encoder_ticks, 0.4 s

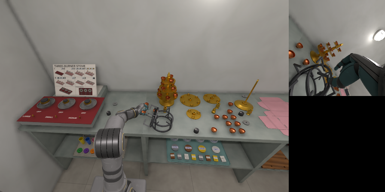R joints 9 8 17 120 -102 48 107, 539 -82 1046, 31 -52 -80, 77 -36 53, 15, tips 13 20 104, 13 59 105, 5 37 63. Torso joints 533. Base. Camera -95 -146 1678, 78 9 -61, 8 -100 -4
2152,2141,2244,3415,891,2598,3263,15,13,20,104,13,59,105,5,37,63,533,0,0,2048

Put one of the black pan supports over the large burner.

2160,2179,2231,3414,839,2595,3310,15,13,20,104,13,58,105,5,37,63,533,0,0,2048
